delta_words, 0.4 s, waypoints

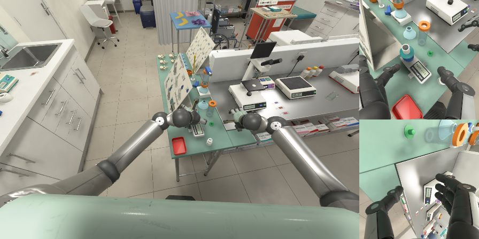R 333 621 460, 12 77 63, -19 -61 77, 69, tips 0 -44 145, 23 43 147, 0 43 147, -23 43 147. L 95 573 441, 39 71 58, 83 0 -56, 80, tips 0 50 145, 23 -102 129, 0 -48 147, -23 -102 129. Base. Camera 761, 0 81 59, 100 0 0

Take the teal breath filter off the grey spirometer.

R left 1 open 1t500500500i500500500m500500500r500500500 L left 1 open 1t500500500i500499499m500499499r500499499 B496437573
